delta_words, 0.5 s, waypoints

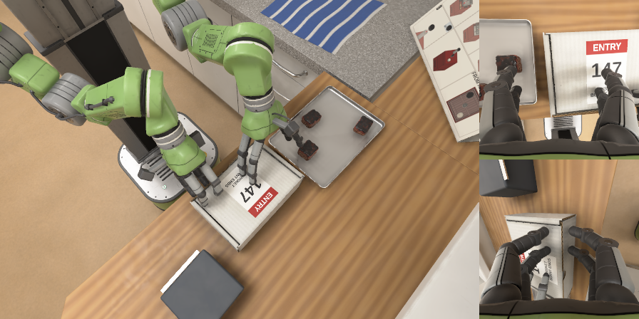R -103 586 192, 29 87 -41, -62 49 61, 30, tips 18 -23 146, 18 23 147, -18 23 146, -18 -23 146. L 50 575 269, 19 92 -33, -76 -8 -65, 126, tips 18 74 146, 18 -74 147, -18 -74 147, -18 72 147. Base. Camera 652, -4 91 42, 100 4 0

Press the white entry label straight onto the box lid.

R left 6 up 39 near 10 tipleft 1 open 1t500500500i500500500m500500500r500499501 L right 9 up 53 away 30 tipleft 1t500501500i500500500m500500500r500500500 B500500500
